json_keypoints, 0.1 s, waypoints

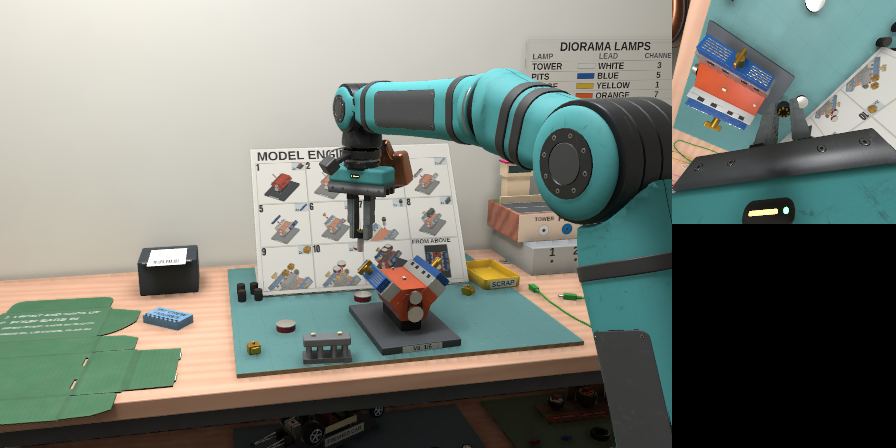R 698 420 169, -1 0 -100, 35 94 0, 16. Camera -433 289 473, 96 15 -24, 15 -99 -1
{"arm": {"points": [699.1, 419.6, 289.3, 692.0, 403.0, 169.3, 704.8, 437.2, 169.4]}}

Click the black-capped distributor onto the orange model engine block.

{"arm": {"points": [691.7, 371.1, 290.0, 686.5, 356.5, 170.2, 694.9, 384.2, 169.9]}}
